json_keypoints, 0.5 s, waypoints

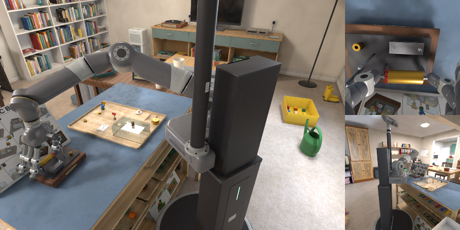R 364 644 886, 1 1 -100, -60 80 0, 83, tips 0 -52 176, 30 102 174, 0 55 178, -30 102 174. Base. Camera -539 561 1566, 72 -45 -54, -53 -85 0
{"arm": {"points": [363.1, 642.0, 1006.0, 395.3, 602.6, 885.7, 333.3, 684.6, 886.3], "thumb": [0.0, -51.5, 175.9], "index": [30.3, 102.1, 173.9], "middle": [0.0, 54.5, 177.9], "ring": [-30.3, 101.6, 174.2]}, "base": [0.0, 0.0, 0.000]}

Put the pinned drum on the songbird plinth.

{"arm": {"points": [363.1, 641.6, 990.4, 390.8, 608.0, 870.2, 337.6, 678.4, 870.6], "thumb": [0.0, -43.1, 175.5], "index": [30.3, 108.2, 169.7], "middle": [0.0, 41.3, 177.3], "ring": [-30.3, 107.6, 169.8]}}
